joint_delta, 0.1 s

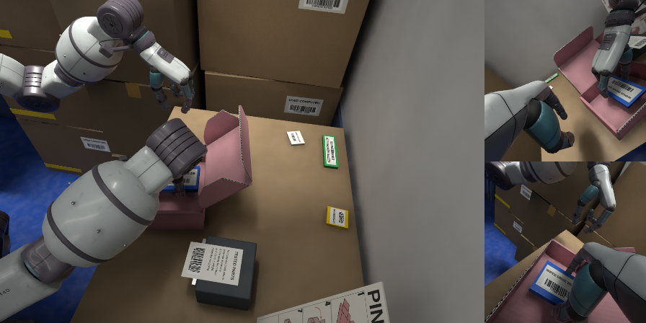R joints 70 15 -26 86 62 -92 -47, 775 -34 809, 0 2 -100, 14 99 1, 48, tips 21 11 153, 21 104 155, 9 56 79. L joints 62 19 -14 108 30 -95 5, 771 162 884, -1 -1 -100, -94 35 0, 17, tips 22 -32 153, 23 -84 155, 8 -55 94. Torso joints 398. Base. Camera 808 -544 1415, 16 66 -74, 98 -18 5

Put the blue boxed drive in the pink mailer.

R494501499498498507495485t501518499i502485499m500499501 L500500500500500500500501t500500500i500500500m500500500 B500500500
